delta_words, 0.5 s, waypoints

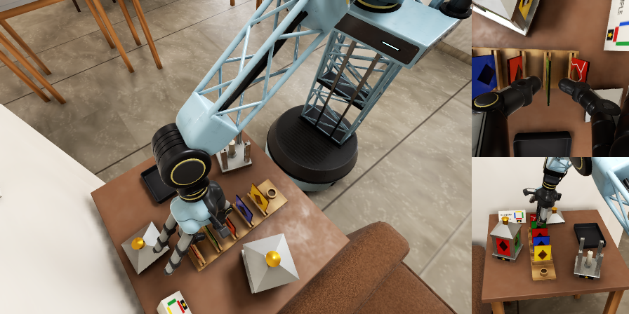R -81 585 124, 5 97 -22, -80 -9 -59, 24, tips 0 -25 175, 30 120 161, 0 22 178, -30 121 160. Camera 718, -2 87 50, 100 2 0

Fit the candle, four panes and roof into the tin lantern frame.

R down 12 tipaway 0 close 18t500505500i500505496m500497501r500503497
